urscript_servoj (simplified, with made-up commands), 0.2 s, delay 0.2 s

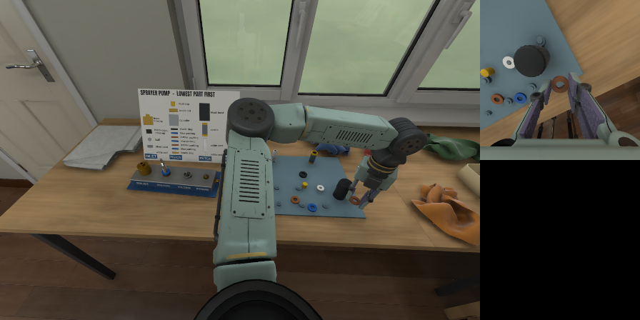R joints -18 105 95 99 76 82 -58, 667 -273 808, 0 -1 -100, -37 -93 0, 29. Torso joints 586. Base. Camera 236 18 1320, 70 16 -69, 22 -98 0
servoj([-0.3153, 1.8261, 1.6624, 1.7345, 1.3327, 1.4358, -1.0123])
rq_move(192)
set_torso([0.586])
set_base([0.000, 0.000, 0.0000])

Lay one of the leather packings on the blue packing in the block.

servoj([-0.4660, 1.8976, 1.5336, 1.7909, 1.2413, 1.5316, -0.9452])
rq_move(215)
set_torso([0.587])
set_base([0.000, 0.000, 0.0001])
